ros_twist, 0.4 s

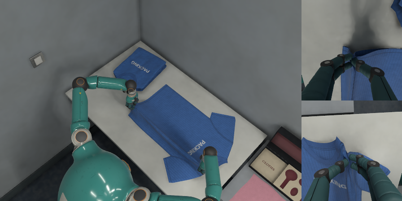R 506 -317 95, -1 -1 -100, -100 1 1, 0, tips 0 -15 145, 12 1 147, -12 3 146. L 514 304 97, 0 0 -100, 100 0 0, 0, tips 0 7 145, 12 -6 146, -12 -6 146. Base. Camera -171 -560 1801, 39 40 -83, 71 -71 0

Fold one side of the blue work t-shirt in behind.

right_twist: {linear: {x: -0.005, y: 0.001, z: 0.038}, angular: {x: -0.01, y: -0.06, z: 0.00}}
right_gripper: {position: 0.000}
right_thumb: {thumb_x: 0.000, thumb_y: 0.000, thumb_z: 0.000}
right_index: {index_x: 0.000, index_y: 0.000, index_z: 0.000}
right_middle: {middle_x: 0.000, middle_y: 0.000, middle_z: 0.000}
left_twist: {linear: {x: -0.004, y: 0.003, z: 0.036}, angular: {x: -0.01, y: -0.05, z: 0.00}}
left_gripper: {position: 0.000}
left_thumb: {thumb_x: 0.000, thumb_y: 0.000, thumb_z: 0.000}
left_index: {index_x: 0.000, index_y: 0.000, index_z: 0.000}
left_middle: {middle_x: 0.000, middle_y: 0.000, middle_z: 0.000}
cmd_vel: {linear: {x: 0.000, y: 0.000}, angular: {z: 0.000}}
